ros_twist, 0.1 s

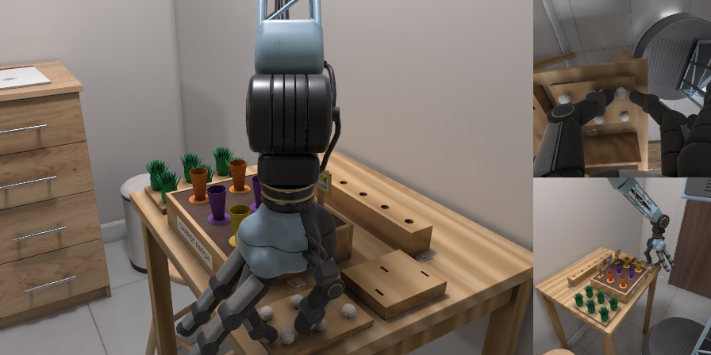R 392 -38 40, 0 0 -100, -100 -4 0, 23, tips 0 -25 175, 30 123 158, 0 22 177, -30 120 161. Camera 217 -503 472, 28 87 -42, 95 -31 0

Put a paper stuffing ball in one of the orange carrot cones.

twist: {linear: {x: -0.005, y: -0.001, z: -0.009}, angular: {x: 0.00, y: 0.00, z: 0.00}}
gripper: {position: 0.019}
thumb: {thumb_x: 0.000, thumb_y: 0.018, thumb_z: 0.006}
index: {index_x: 0.000, index_y: 0.000, index_z: 0.000}
middle: {middle_x: 0.000, middle_y: -0.024, middle_z: 0.005}
ring: {ring_x: 0.000, ring_y: 0.000, ring_z: 0.000}
